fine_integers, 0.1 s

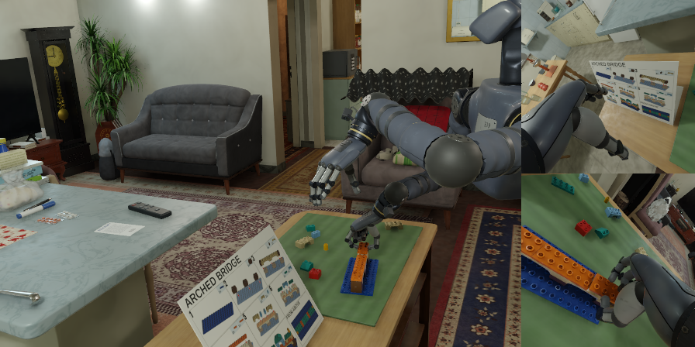R 415 -218 62, -1 0 -100, 97 -24 -1, 16, tips 18 25 107, 18 67 108, 7 45 63, -10 42 56, -22 42 50. L 532 162 395, 0 0 -100, -91 -42 0, 96, tips 15 12 123, 21 -106 124, 4 -106 125, -13 -107 122, -28 -104 102. Base. Camera 628 1285 792, 7 -96 -29, -100 -5 -6
41450,-21821,6164,-24634,-19347,157,1581,1763,2489,10707,1764,6676,10783,669,4465,6281,-967,4221,5590,-2191,4182,5049,53182,16183,39494,26496,-16856,33,9600,1507,1200,12308,2110,-10568,12423,399,-10621,12529,-1254,-10690,12154,-2813,-10439,10221,0,0,0

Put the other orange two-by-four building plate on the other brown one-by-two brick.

41502,-21884,5952,-24542,-19452,170,68,1795,3629,10213,1966,5420,10221,670,4473,6282,-977,4237,5580,-2157,4185,5035,53184,16163,39499,26491,-16854,42,9600,1504,1196,12309,2111,-10564,12424,399,-10617,12530,-1256,-10692,12153,-2814,-10436,10223,0,-1,-2
